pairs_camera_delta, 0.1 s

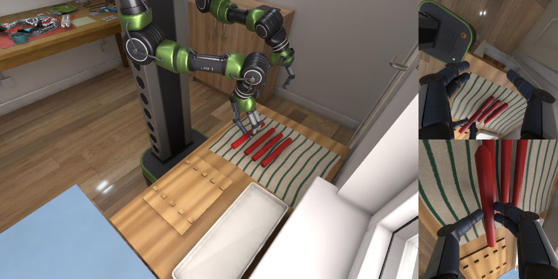R 139 -27 807, 25 84 48, 67 21 -72, 15, tips 0 -16 144, 12 16 146, -12 16 146. L 271 -233 941, -2 69 72, 96 22 -19, 66, tips 0 42 145, 12 -40 146, -12 -40 146. Base. Camera 626, 2 -69 -72

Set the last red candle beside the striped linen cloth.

R: position x=+22 y=-22 z=+28 rotation rx=+0.5 ry=+0.1 rz=-0.3 grip=-15 thumb thumb_x=+0 thumb_y=+9 thumb_z=-3 index index_x=+0 index_y=-8 index_z=-2 middle middle_x=+0 middle_y=-6 middle_z=-3 | L: position x=+0 y=+0 z=+0 rotation rx=+0.1 ry=-0.1 rz=+0.1 grip=+1 thumb thumb_x=+0 thumb_y=+0 thumb_z=+0 index index_x=+0 index_y=-1 index_z=+0 middle middle_x=+0 middle_y=-1 middle_z=+0 | base forward=+0 left=+0 turn_left=+0.0
